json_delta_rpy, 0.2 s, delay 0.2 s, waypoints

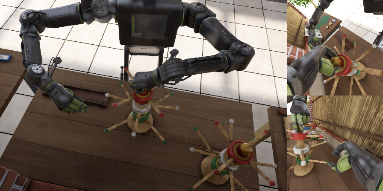R 461 -265 270, 1 63 -78, 78 48 40, 30, tips 15 24 124, 23 69 126, 7 69 125, -10 40 66, -21 39 59. L 405 -18 325, 1 0 -100, 29 96 0, 22, tips 20 -27 124, 23 -67 125, 3 -61 124, -10 -43 56, -22 -42 51. Base. Camera 893 -44 1073, -52 3 -85, -2 100 5

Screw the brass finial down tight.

{"right": {"position": {"x": -0.7, "y": 0.0, "z": -0.1}, "rotation": {"roll": -0.6, "pitch": 0.0, "yaw": -0.3}, "thumb": {"thumb_x": 0.0, "thumb_y": 0.7, "thumb_z": -0.8}, "index": {"index_x": 0.0, "index_y": 0.1, "index_z": 0.0}, "middle": {"middle_x": 0.0, "middle_y": -0.6, "middle_z": 0.0}, "ring": {"ring_x": 0.0, "ring_y": 0.0, "ring_z": -0.2}, "little": {"little_x": 0.2, "little_y": 0.1, "little_z": 0.0}}, "left": {"position": {"x": -2.7, "y": 0.4, "z": -3.0}, "rotation": {"roll": 0.6, "pitch": 0.9, "yaw": -24.6}, "grip": 0.07, "thumb": {"thumb_x": -3.0, "thumb_y": -42.1, "thumb_z": -21.0}, "index": {"index_x": -2.7, "index_y": 23.6, "index_z": -8.3}, "middle": {"middle_x": 1.7, "middle_y": 16.0, "middle_z": -8.0}, "ring": {"ring_x": -0.1, "ring_y": -0.2, "ring_z": -0.2}, "little": {"little_x": 0.3, "little_y": 0.0, "little_z": 0.0}}, "base": {"forward": 0.1, "left": -0.1, "turn_left": 0.0}}
